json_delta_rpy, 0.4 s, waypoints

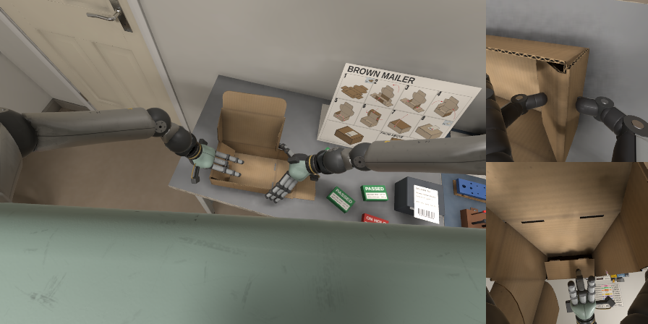R 428 -90 57, 10 70 -71, -99 14 0, 126, tips 0 -102 125, 23 102 128, 0 100 130, -23 101 129. L 437 118 45, 4 -37 -93, 15 92 -36, 32, tips 0 19 128, 23 -96 135, 0 -30 134, -23 -99 132. Base. Head 3 66. Camera 114 3 822, 41 2 -91, 5 -100 0

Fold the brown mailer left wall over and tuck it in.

{"right": {"position": {"x": 0.6, "y": -0.2, "z": 0.0}, "thumb": {"thumb_x": 0.0, "thumb_y": -1.2, "thumb_z": -1.2}, "index": {"index_x": 0.0, "index_y": 1.4, "index_z": -1.2}, "middle": {"middle_x": 0.0, "middle_y": 2.3, "middle_z": -2.3}, "ring": {"ring_x": 0.0, "ring_y": 1.4, "ring_z": -1.0}}, "left": {"position": {"x": 0.3, "y": 0.4, "z": -26.3}, "rotation": {"roll": 11.3, "pitch": -1.7, "yaw": 1.2}, "grip": 0.23, "thumb": {"thumb_x": 0.0, "thumb_y": -1.5, "thumb_z": -0.7}, "index": {"index_x": 0.0, "index_y": -1.3, "index_z": -0.9}, "middle": {"middle_x": 0.0, "middle_y": 3.0, "middle_z": 0.0}, "ring": {"ring_x": 0.0, "ring_y": 1.0, "ring_z": -0.1}}, "base": {"forward": 0.0, "left": -0.1, "turn_left": 0.0}, "head": {"pan": -0.1, "tilt": -0.1}}
